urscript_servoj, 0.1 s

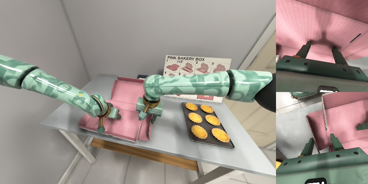R joints 114 8 -106 91 125 -83 106, 485 33 68, 2 9 -100, 3 100 9, 54. L joints -48 138 35 126 67 -57 113, 506 231 18, 47 -1 -89, 1 100 0, 70. Torso joints 230. Base. Head 12 37. Camera 196 17 458, 78 16 -60, 20 -98 0
servoj([1.9953, 0.1333, -1.8554, 1.5912, 2.1863, -1.4543, 1.8532]) # right
rq_move(130) # right
servoj([-0.8390, 2.4058, 0.6178, 2.2074, 1.1693, -0.9878, 1.9736]) # left
rq_move(92) # left
set_torso([0.230])
set_base([0.000, 0.000, 0.0000])
set_head([0.2050, 0.6513])

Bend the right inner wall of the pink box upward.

servoj([2.0046, 0.0741, -1.8208, 1.5253, 2.2164, -1.4563, 1.8495]) # right
rq_move(151) # right
servoj([-0.8664, 2.4080, 0.6160, 2.1854, 1.1561, -0.9647, 1.9572]) # left
set_torso([0.229])
